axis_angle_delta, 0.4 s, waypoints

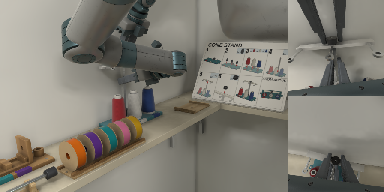R 704 -61 239, 49 10 -87, 21 -98 0, 31. L 699 -62 156, 93 19 -31, 20 -98 0, 11. Base. Camera -198 538 365, 76 -60 -25, -62 -78 -4

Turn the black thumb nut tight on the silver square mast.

right position: -1.9 -0.7 0.0; rotation: -0.29 -0.91 -0.30 0.3
left position: -0.1 0.0 0.0; rotation: -0.52 -0.83 0.20 0.3; gripper: 0.0
base: 0.0 0.0 0.0
